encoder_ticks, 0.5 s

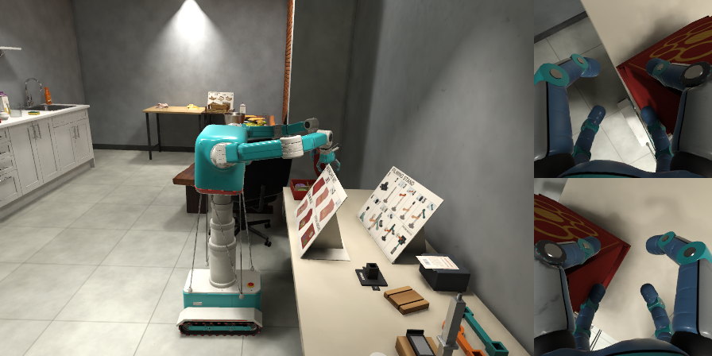R joints 99 47 -81 84 -79 64 -17, 578 -93 181, 27 32 -91, -22 -90 -39, 59, tips 0 -37 123, 37 0 123, 0 36 123, -36 0 123. L joints 78 45 -48 87 -98 85 -18, 575 140 181, 28 -31 -91, 26 -89 38, 60, tips 0 37 123, 37 0 123, 0 -36 123, -37 0 124. Torso joints 385. Base. Camera 180 -1750 700, 4 95 -32, 100 -3 3
3172,2584,1130,2998,1145,2774,1856,59,0,-37,123,37,0,123,0,36,123,-36,0,123,2938,2564,1497,3034,929,3012,1849,60,0,37,123,37,0,123,0,-36,123,-37,0,124,385,0,0,2048

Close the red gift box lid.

3182,2589,1109,3046,1135,2750,1901,60,0,-37,123,37,0,123,0,37,123,-37,0,123,2929,2565,1494,3077,920,3010,1889,60,0,37,122,38,0,123,0,-37,123,-36,0,124,385,0,0,2048
